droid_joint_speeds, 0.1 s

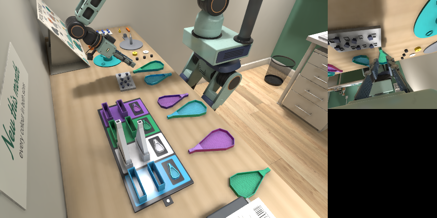R joints 9 56 4 80 -10 88 -5, 411 -82 70, -71 -5 -70, 7 -100 0, 28. Torso joints 352. Base. Camera 658 733 543, -35 -64 -68, -89 46 3

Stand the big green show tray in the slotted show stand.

[0.00, 0.05, -0.01, 0.05, 0.00, -0.10, 0.01, 0.80, -0.001, 0.000, 0.000, 0.00]
